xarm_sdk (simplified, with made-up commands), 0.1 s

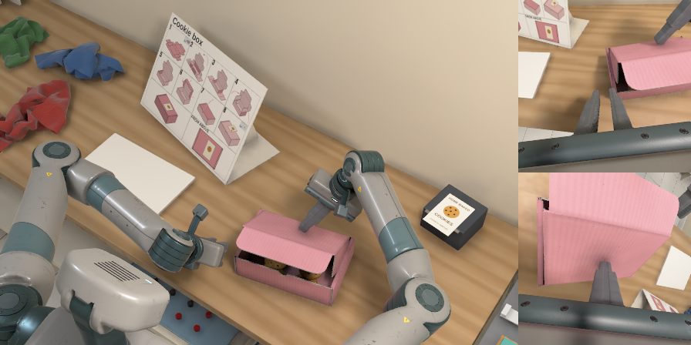R 700 -32 133, -12 44 -89, -5 89 45, 0. L 548 119 147, 66 2 -75, 6 -100 3, 20. Base. Camera -335 -474 1581, 58 32 -75, 46 -89 -2
right.set_servo_cartesian([699.8, -32.0, 132.5, 153.0, -5.0, -174.2])
right.set_gripper_position(0)
left.set_servo_cartesian([547.5, 119.5, 146.6, 177.8, -41.3, 4.8])
left.set_gripper_position(131)
base.move(0.0, 0.0, 0.0)

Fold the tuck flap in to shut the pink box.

right.set_servo_cartesian([699.6, -32.6, 129.2, 153.0, -5.1, -174.2])
right.set_gripper_position(2)
left.set_servo_cartesian([511.6, 81.1, 152.4, 173.3, -23.0, 5.7])
left.set_gripper_position(91)
base.move(-0.1, 0.0, 0.0)
